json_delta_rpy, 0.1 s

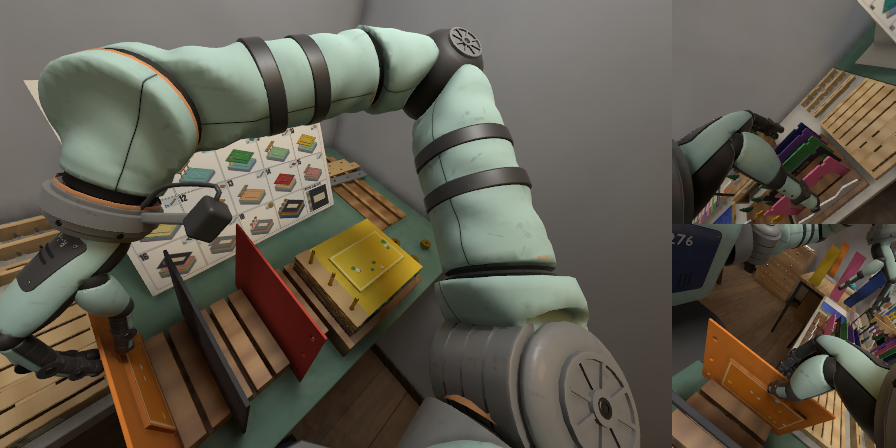R 372 -4 149, -24 -4 -97, -5 100 -3, 7, tips 13 30 105, 18 50 106, 3 51 106. L 430 271 233, 0 0 -100, -100 0 0, 81, tips 13 10 103, 18 -89 104, 3 -90 105. Base. Head -44 32. Camera 223 -62 413, 41 -60 -69, -66 -72 22

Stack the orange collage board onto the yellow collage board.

{"right": {"grip": 0.00, "thumb": {"thumb_x": 0.0, "thumb_y": 2.0, "thumb_z": 0.4}, "index": {"index_x": 0.0, "index_y": -1.8, "index_z": 0.4}, "middle": {"middle_x": 0.0, "middle_y": -2.1, "middle_z": 0.3}}}
